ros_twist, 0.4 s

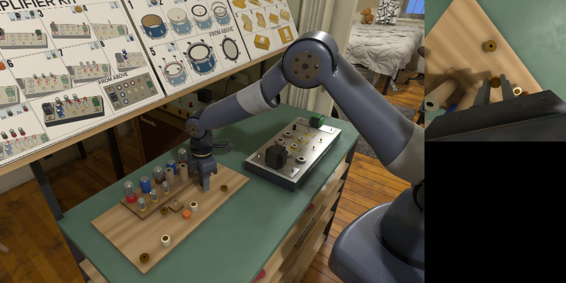R 553 271 55, -1 -1 -100, -99 14 0, 24. Base. Camera -27 611 647, 71 -46 -54, -56 -83 -2

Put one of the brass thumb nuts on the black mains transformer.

twist: {linear: {x: -0.179, y: -0.195, z: 0.074}, angular: {x: 0.03, y: 0.02, z: 1.27}}
gripper: {position: 0.012}
cmd_vel: {linear: {x: 0.000, y: 0.000}, angular: {z: 0.000}}
